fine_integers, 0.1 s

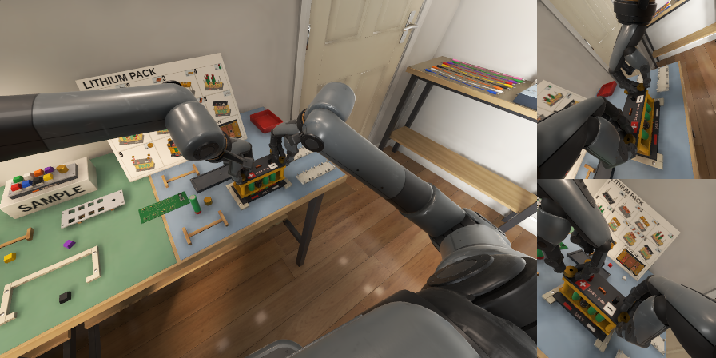R 531 -251 105, 1 2 -100, 97 25 1, 13, tips 17 31 123, 25 64 124, 6 59 125, -13 41 58. L 511 -122 106, 1 1 -100, -74 67 -1, 14, tips 17 -31 123, 25 -63 125, 6 -60 125, -13 -42 57. Base. Camera 124 -32 505, 63 -27 -73, -40 -92 0
53063,-25150,10457,-19159,-24836,-288,1340,1738,3134,12308,2501,6354,12450,560,5893,12473,-1339,4125,5764,51116,-12212,10566,-12763,28561,-2,1378,1720,-3101,12326,2491,-6254,12475,560,-6004,12450,-1348,-4202,5677,0,0,0

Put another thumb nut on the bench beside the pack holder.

53078,-25161,10839,-19163,-24836,-283,0,1712,3685,12216,2504,6073,12423,560,5529,12335,-1326,4131,5748,51041,-12183,10949,-12764,28549,-9,0,1758,-3710,12168,2489,-5941,12397,560,-5620,12337,-1337,-4218,5634,-1,0,-1
